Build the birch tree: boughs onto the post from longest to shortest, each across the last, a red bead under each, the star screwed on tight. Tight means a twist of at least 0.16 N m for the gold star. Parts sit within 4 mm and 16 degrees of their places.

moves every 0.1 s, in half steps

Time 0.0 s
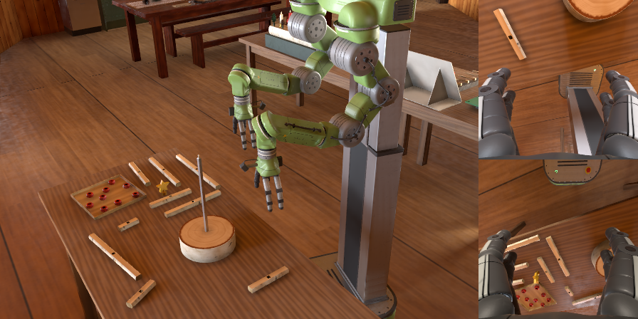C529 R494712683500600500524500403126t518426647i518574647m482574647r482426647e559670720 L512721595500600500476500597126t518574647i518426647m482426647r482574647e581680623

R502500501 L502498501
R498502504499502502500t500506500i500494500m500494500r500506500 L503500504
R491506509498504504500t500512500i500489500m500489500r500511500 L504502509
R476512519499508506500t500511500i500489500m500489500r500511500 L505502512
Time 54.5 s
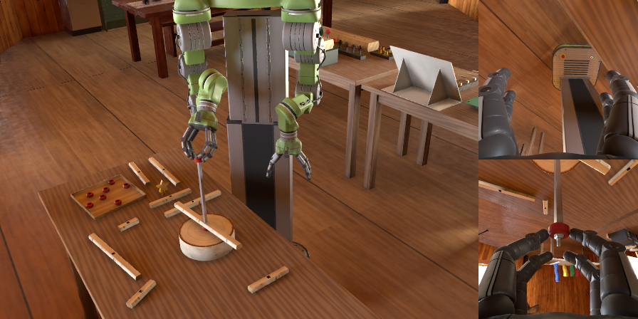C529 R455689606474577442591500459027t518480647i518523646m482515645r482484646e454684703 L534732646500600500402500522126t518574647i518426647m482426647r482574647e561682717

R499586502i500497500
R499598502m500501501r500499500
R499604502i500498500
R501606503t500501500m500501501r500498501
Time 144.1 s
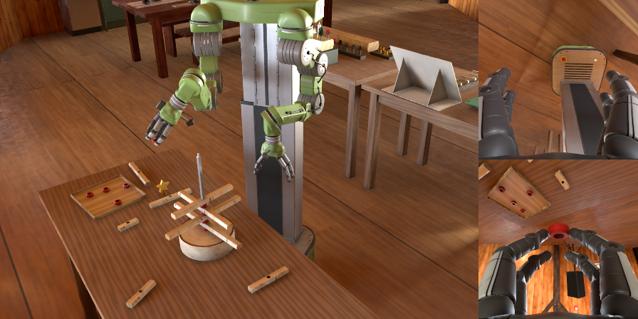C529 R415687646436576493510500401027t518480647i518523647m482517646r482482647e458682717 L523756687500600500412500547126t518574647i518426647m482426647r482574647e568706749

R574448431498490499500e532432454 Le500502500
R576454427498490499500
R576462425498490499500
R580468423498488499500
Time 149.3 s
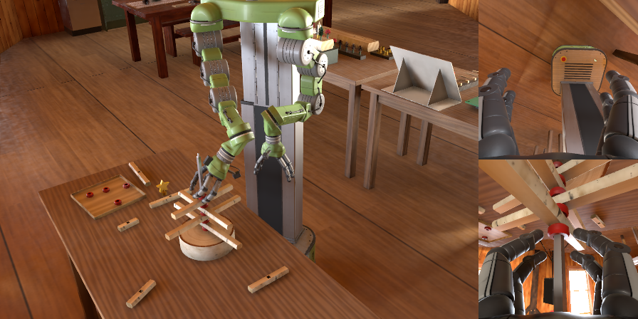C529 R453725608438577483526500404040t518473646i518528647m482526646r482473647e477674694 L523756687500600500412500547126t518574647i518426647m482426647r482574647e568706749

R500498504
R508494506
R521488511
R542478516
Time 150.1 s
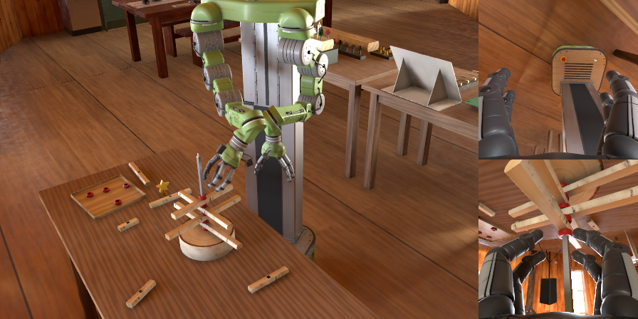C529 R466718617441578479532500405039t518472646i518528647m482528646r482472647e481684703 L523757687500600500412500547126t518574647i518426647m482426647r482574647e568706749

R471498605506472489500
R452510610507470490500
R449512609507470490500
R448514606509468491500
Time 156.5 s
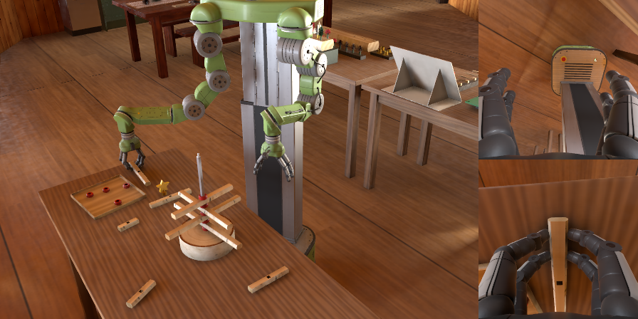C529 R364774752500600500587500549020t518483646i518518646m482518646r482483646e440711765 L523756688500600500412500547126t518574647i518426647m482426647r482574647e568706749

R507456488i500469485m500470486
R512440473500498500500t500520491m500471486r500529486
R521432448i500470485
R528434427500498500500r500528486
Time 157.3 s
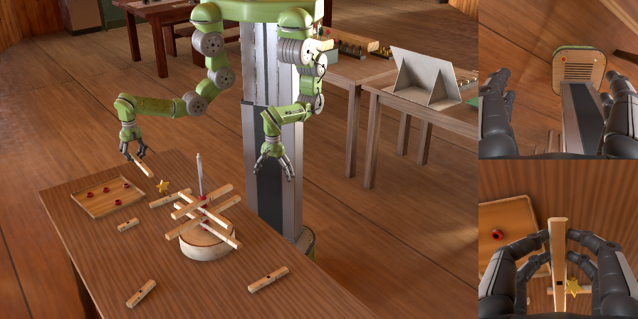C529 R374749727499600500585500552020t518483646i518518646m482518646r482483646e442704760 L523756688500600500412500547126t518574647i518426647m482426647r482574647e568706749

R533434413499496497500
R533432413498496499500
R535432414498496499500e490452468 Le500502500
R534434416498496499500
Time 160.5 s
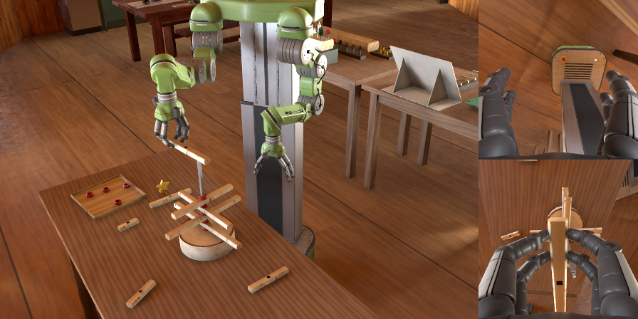C529 R436680620500600500575500566020t518483646i518518646m482518646r482483646e448644692 L523757688500600500412500547126t518574647i518426647m482426647r482574647e568707749

R520498506
R535496507e519496508
R544502510e524496511 Le498500499
R537506511e520504509
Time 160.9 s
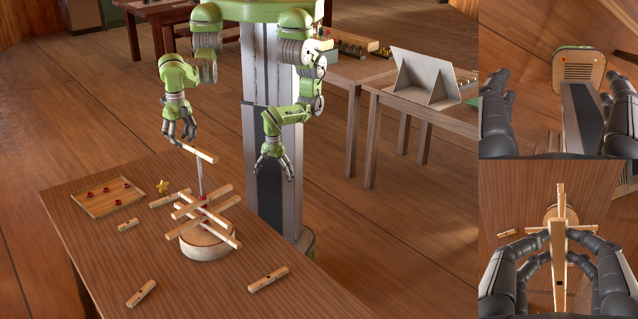C529 R443680621500600500575500566020t518483646i518518646m482518646r482483646e452644693 L523756687500600500412500547126t518574647i518426647m482426647r482574647e568708749

R521514507e511512506
R509520505e505514503
R503524504e501516503
R498522504e501514503
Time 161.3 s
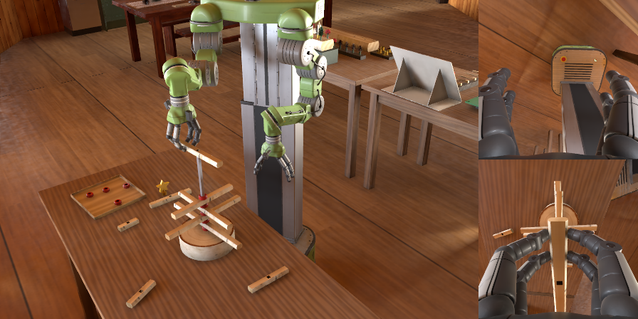C529 R445685621500600500575500566020t518483646i518518646m482518646r482483646e453647694 L523756687500600500412500547126t518574647i518426647m482426647r482574647e568708748

R498518504e499512502
Re499506502
hold
hold
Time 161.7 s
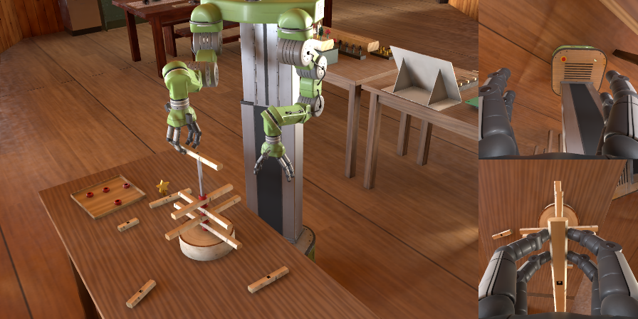C529 R445687622500600500575500566020t518483646i518518646m482518646r482483646e453648695 L523756688500600500412500547126t518574647i518426647m482426647r482574647e568708749

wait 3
R500498504
R499498506
hold
hold
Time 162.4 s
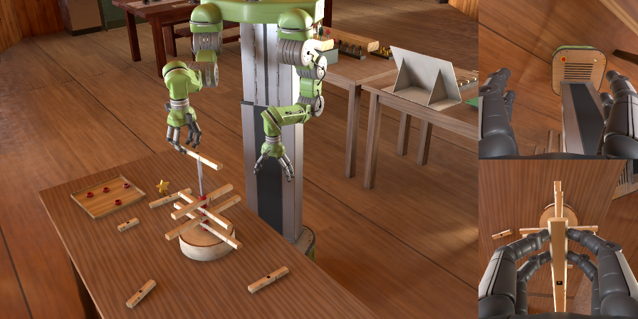C529 R445687622500600500575500566020t518483646i518518646m482518646r482483646e453648695 L523756687500600500412500547126t518574647i518426647m482426647r482574647e568708748

R498506504
R497518505
R499538506
R500558504e502542505
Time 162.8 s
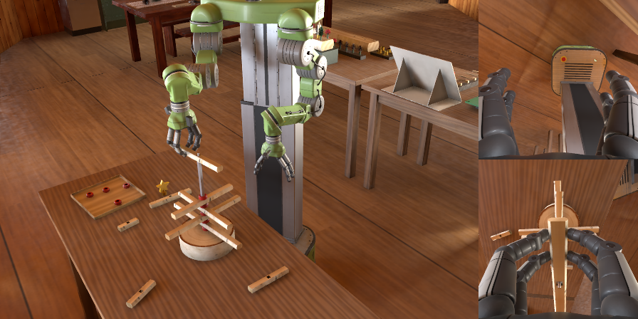C529 R445691622500600500575500566020t518483646i518518646m482518646r482483646e453652695 L523756687500600500412500547126t518574647i518426647m482426647r482574647e568708748

R498580504e501550507
R498592504
R498596504
R500592504
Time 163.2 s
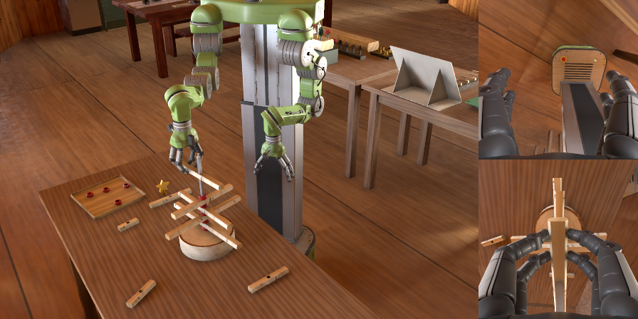C529 R445708622500600500575500566020t518483646i518518646m482518646r482483646e453663696 L523756687500600500412500547126t518574647i518426647m482426647r482574647e568709748

R499578506
R500560504
R500540504
R498524504
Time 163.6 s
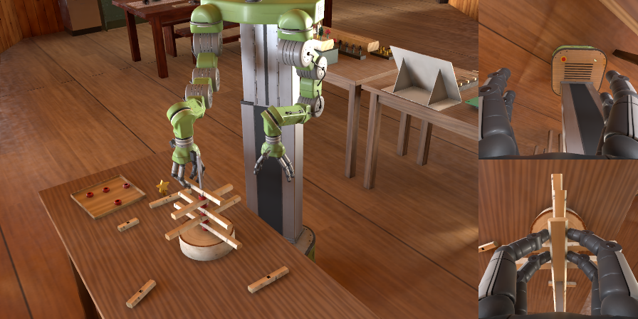C529 R445722622500600500575500566020t518483646i518518646m482518646r482483646e453672698 L523756687500600500412500547126t518574647i518426647m482426647r482574647e568709748

R497512505
hold
hold
Rt500515494i500477490m500478491r500522491
Rt500505499i500492498m500492498r500508498
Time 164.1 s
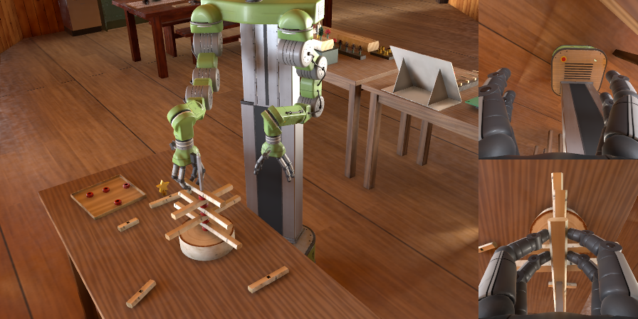C529 R445723622500600500575500566020t518482646i518518646m482518646r482482646e453673698 L523756687500600500412500547126t518574647i518426647m482426647r482574647e568709748

R500502504t500499500i500501500m500501500r500499500
Rt500499500i500501500m500501500r500499500
R498500504t500499500i500502500m500502500r500499500
Rt500498500i500502500m500502500r500499500
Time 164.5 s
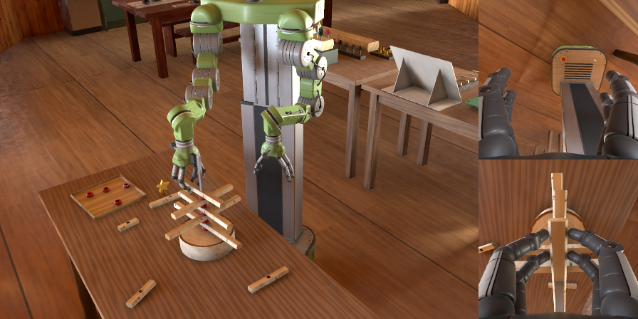C529 R444724622500600500575500566025t518480647i518521647m482521646r482480647e453673698 L523756688500600500412500547126t518574647i518426647m482426647r482574647e568709748

Rt500494500i500505500m500505500r500494500
Rt500491500i500508500m500508500r500491500
Rt500493500m500506500
Ri500504500
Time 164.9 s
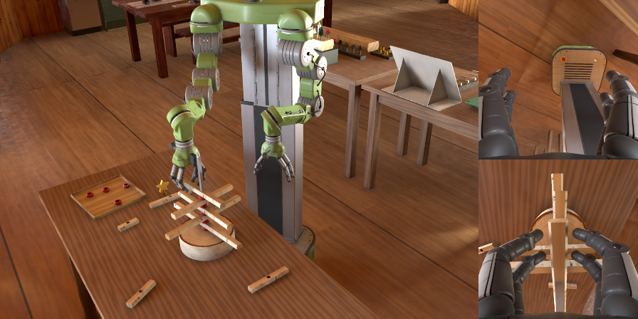C529 R444724622500600500575500566041t518472647i518528647m482528646r482472647e453673698 L523756687500600500412500547126t518574647i518426647m482426647r482574647e568709748

Rm500502500
hold
R500496504
R500486504
R496474507
R487458516
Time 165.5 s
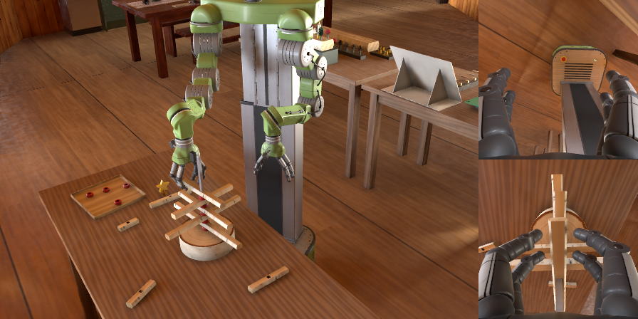C529 R444721622500600500575500566042t518471647i518529647m482529646r482471647e453672698 L523756687500600500412500547126t518574647i518426647m482426647r482574647e568709748

R473448529498504499500
R450458543496514498500
R428480554494526494500
R418500556492532494500
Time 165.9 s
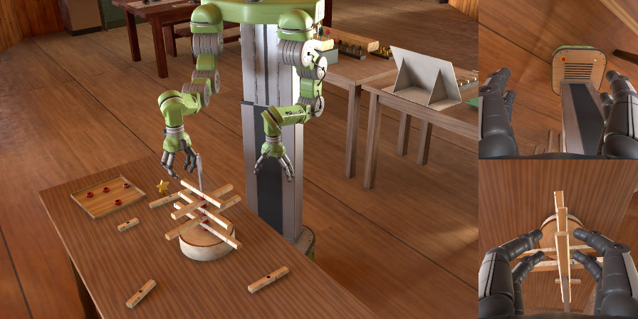C529 R435713629501600496581501558042t518471647i518529647m482529646r482471647e449673704 L523756687500600500412500547126t518574647i518426647m482426647r482574647e568709748

R417508553490536493500
R418514551490536493500
R421516550489536494500
R421520550488536496500
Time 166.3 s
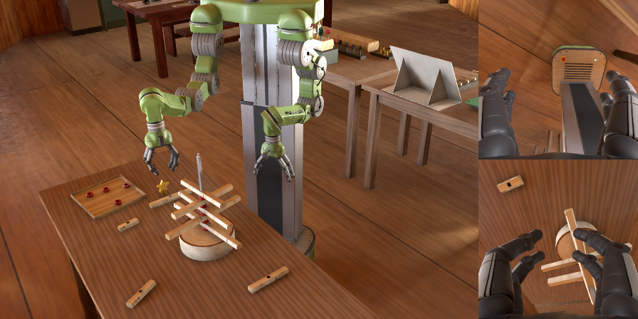C529 R418716639505599488593500536042t518471647i518529647m482529646r482471647e441682714 L523756688500600500412500547126t518574647i518426647m482426647r482574647e568709748

R421522550488538496500
R423524550488538496500
R424526548488536498500
R424528548487536500500
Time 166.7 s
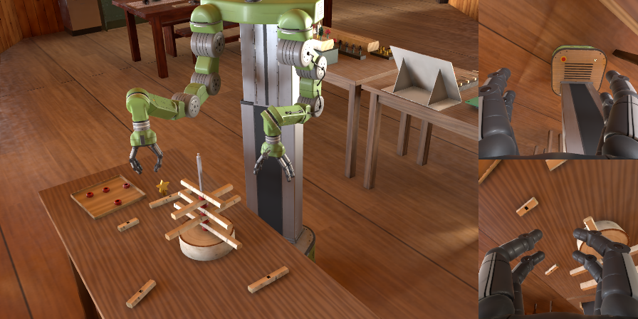C529 R402721649502597478599500510042t518471647i518529647m482529646r482471647e436691724 L523756688500600500412500547126t518574647i518426647m482426647r482574647e568709748

R427530547488536501500
R429532548488536501500
R430534546487536502500
R428536545486536504500
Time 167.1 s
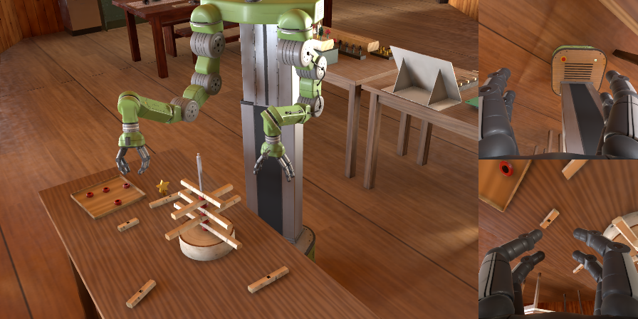C529 R386727658496595469599499484042t518471647i518529647m482529646r482471647e433699733 L523756688500600500412500547126t518574647i518426647m482426647r482574647e568709748

R428538545488536505500
R430538546488536505500
R430538546488538505500
R430538546487538507500
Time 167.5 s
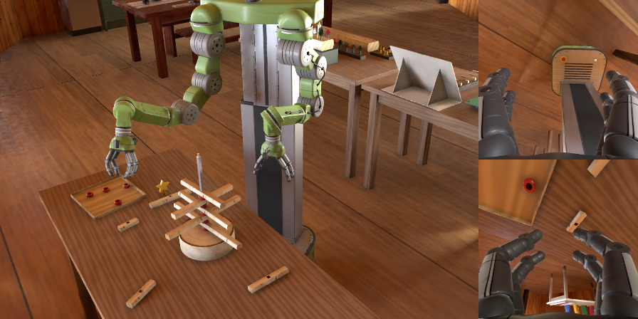C529 R371736667484592464591500459042t518471647i518529647m482529646r482471647e432706740 L523756688500600500412500547126t518574647i518426647m482426647r482574647e568709748

R428536545489536508500
R431536545488536509500
R429536544488536509500
R431538545490536510500
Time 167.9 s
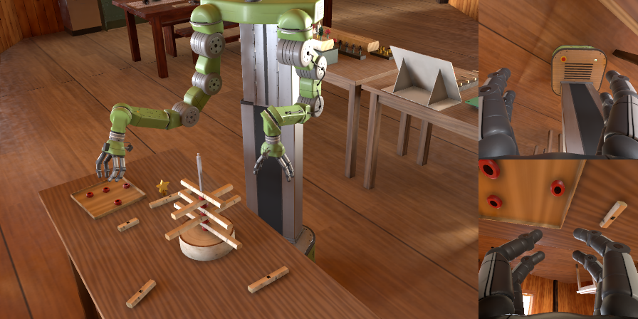C529 R355744676470588462578499437042t518471647i518529647m482529646r482471647e432710746 L523756688500600500412500547126t518574647i518426647m482426647r482574647e568709748

R431536545492536511500
R431538545492538511500
R429536544492538511500
R429536544493536512500
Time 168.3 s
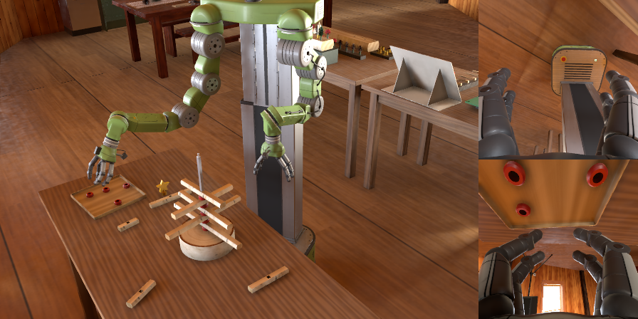C529 R340751685455583467559499419042t518471647i518529647m482529646r482471647e431713749 L523756688500600500412500547126t518574647i518426647m482426647r482574647e568709748

R433536541493536512500
R439532538495532513500
R449526532496528512500
R464518524498520508500
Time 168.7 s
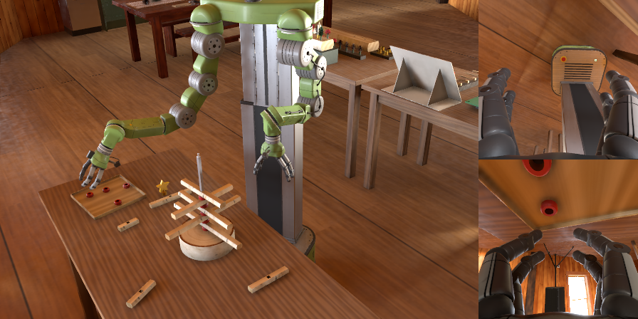C529 R326759693443578475539499408042t518471647i518529647m482529646r482471647e428713749 L523756688500600500412500547126t518574647i518426647m482426647r482574647e568709748

R479510514499512506500
R492504507
hold
hold
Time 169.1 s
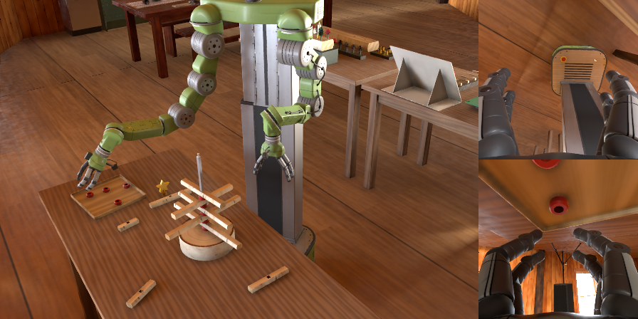C529 R323760695439576478534500406042t518471647i518529647m482529646r482471647e427713749 L523756688500600500412500547126t518574647i518426647m482426647r482574647e568709748

hold
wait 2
R505498498
hold
hold
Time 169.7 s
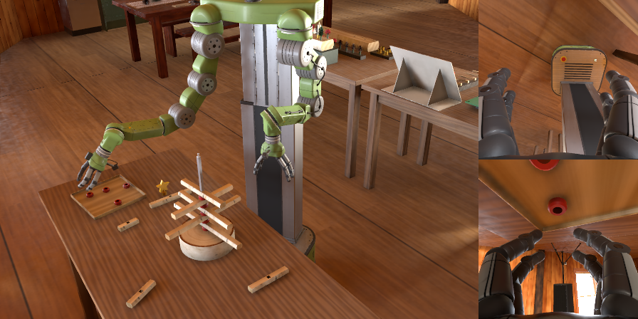C529 R324760695439576478534500406042t518471647i518529647m482529646r482471647e428713749 L523756688500600500412500547126t518574647i518426647m482426647r482574647e568709748

hold
R502510501
R502522501
R502538501
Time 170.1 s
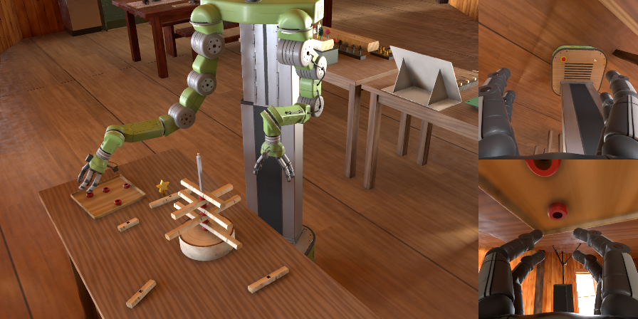C529 R324763695439576478534500406042t518471647i518529647m482529646r482471647e428713748 L523756688500600500412500547126t518574647i518426647m482426647r482574647e568709748

R502546501
R504542502
R504526502
R504510502
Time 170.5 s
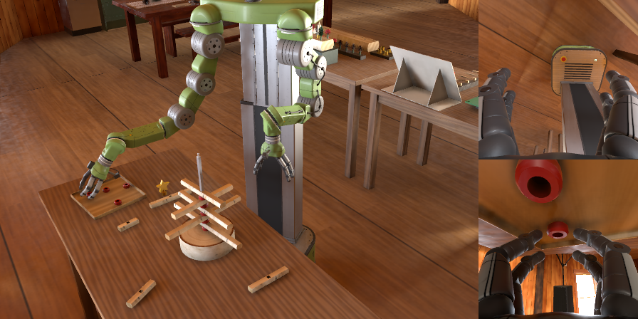C529 R324771695439576478534500406042t518471647i518529647m482529646r482471647e427713748 L523756688500600500412500547126t518574647i518426647m482426647r482574647e568709748

hold
hold
R502500501
Rt500503500i500497500m500498500r500503500
Rt500505500i500495500m500492500r500505500
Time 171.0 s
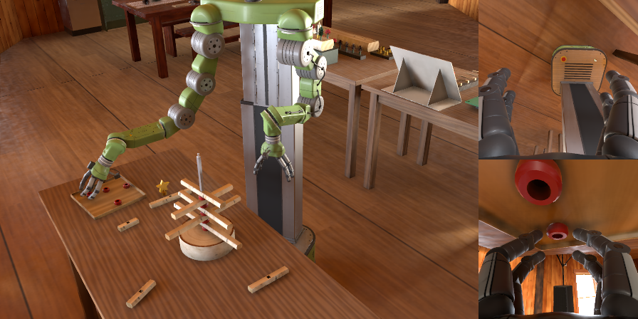C529 R324771695439576478534500406040t518473647i518528647m482528646r482472647e427713748 L523756688500600500412500547126t518574647i518426647m482426647r482574647e568709748

R502502501m500491500
Rt500505500i500495500m500496500r500505500
R501502503t500505500i500495500m500496500r500505500
Ri500495500r500505500
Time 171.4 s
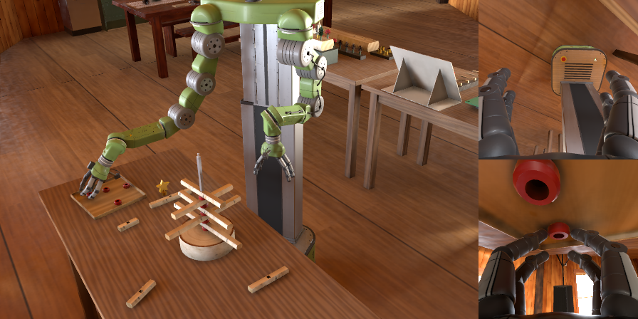C529 R324771695439576478534500406030t518479647i518525647m482521646r482478647e427713748 L523756688500600500412500547126t518574647i518426647m482426647r482574647e568709748

Ri500494500r500503500
Rt500503499i500494499m500496499r500504499
R501500503t500508497i500487496m500489496r500511496
R501490503t500512496i500483494m500485495r500515494
